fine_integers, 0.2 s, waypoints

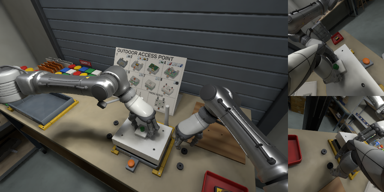R 593 -305 51, 1 0 -100, -50 87 0, 23, tips 14 24 134, 16 78 135, 7 47 80, -11 44 71. L 574 -136 112, 0 1 -100, 14 99 1, 44, tips 13 -17 134, 26 -78 135, 7 -78 135, -11 -47 60. Base. Camera 262 -271 573, 71 28 -64, 32 -95 -6
59320,-30458,5069,-8072,30292,36,2276,1414,2359,13404,1631,7829,13522,666,4681,7992,-1062,4361,7131,57393,-13576,11250,-2268,-31326,-135,4417,1311,-1728,13405,2551,-7751,13538,718,-7780,13532,-1136,-4690,6038,0,0,0

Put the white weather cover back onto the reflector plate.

59316,-30445,5078,-8072,30294,23,2266,1456,2412,13393,1600,7837,13526,660,4698,8035,-1062,4298,7122,57394,-13501,10845,-2215,-31341,-133,2960,1211,-4726,12704,2373,-6176,13138,652,-6373,13101,-1135,-4698,6041,1,2,0
